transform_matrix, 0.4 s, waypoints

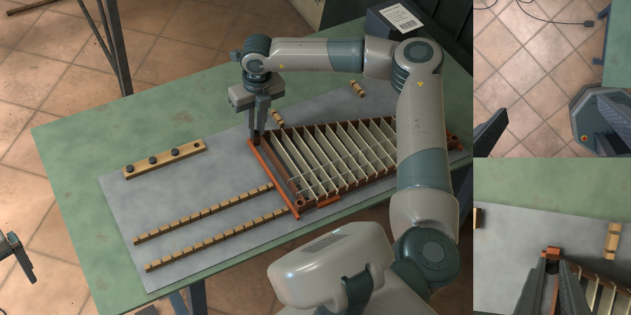R 640 -342 55, 0 0 -100, -21 -98 0, 18. L 506 365 237, 0 0 -100, 0 -100 0, 128. Base. Camera -139 324 1257, 49 -38 -79, -61 -79 0
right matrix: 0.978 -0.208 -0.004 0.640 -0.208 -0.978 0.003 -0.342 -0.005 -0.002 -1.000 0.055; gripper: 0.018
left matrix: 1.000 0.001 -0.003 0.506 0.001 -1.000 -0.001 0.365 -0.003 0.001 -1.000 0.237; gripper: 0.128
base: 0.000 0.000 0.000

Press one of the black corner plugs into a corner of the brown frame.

right matrix: 0.978 -0.208 -0.001 0.641 -0.208 -0.978 -0.001 -0.342 -0.001 0.001 -1.000 0.058; gripper: 0.036
left matrix: 1.000 0.001 -0.003 0.505 0.001 -1.000 -0.001 0.364 -0.003 0.001 -1.000 0.238
